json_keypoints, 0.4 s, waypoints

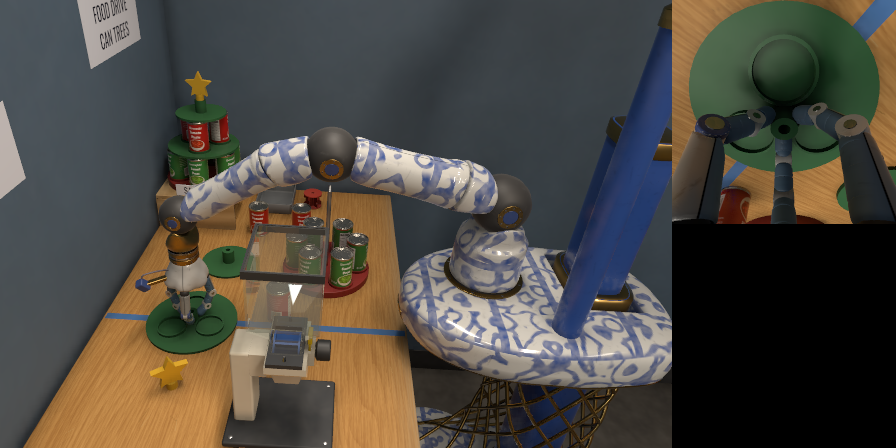R 674 13 27, 0 0 -100, 12 -99 0, 21, tips 0 -18 146, 16 9 146, -16 9 145. Base. Camera 375 856 797, -1 -85 -53, -100 -2 5
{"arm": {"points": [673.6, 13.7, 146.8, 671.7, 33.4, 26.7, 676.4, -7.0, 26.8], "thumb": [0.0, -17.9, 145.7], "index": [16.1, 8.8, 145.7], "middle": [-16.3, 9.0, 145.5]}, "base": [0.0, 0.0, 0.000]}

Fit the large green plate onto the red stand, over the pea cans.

{"arm": {"points": [606.2, -36.4, 257.3, 603.9, -24.5, 137.2, 609.3, -49.8, 137.4], "thumb": [0.0, -7.1, 140.6], "index": [2.2, 1.6, 138.6], "middle": [-2.1, 0.8, 137.5]}, "base": [0.1, -0.1, 0.000]}
